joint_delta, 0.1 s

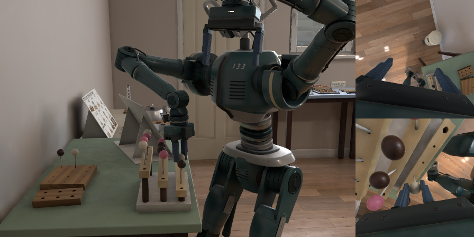R joints 105 21 -117 127 -93 62 4, 297 -46 143, 1 5 -100, -99 -16 -1, 28. L joints 152 50 -124 84 -65 103 -129, 451 352 508, 20 8 -98, 42 -91 1, 110. Torso joints 436. Base. Camera 1102 1010 567, -59 -78 -21, -80 60 -2

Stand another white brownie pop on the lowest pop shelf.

R491497493497487496504499 B500500500
